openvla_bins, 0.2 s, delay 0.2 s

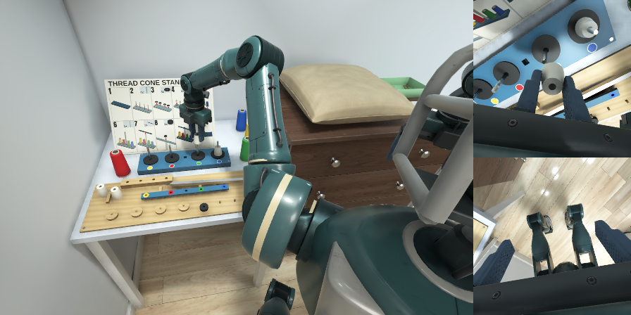R 431 14 546, -4 75 66, 87 36 -35, 110. L -147 -80 868, -4 76 65, 83 39 -40, 29. Base. Camera 1417, 4 -75 -66

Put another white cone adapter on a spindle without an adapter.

128 128 128 128 128 128 255 128 128 129 128 128 128 45 128 128 128
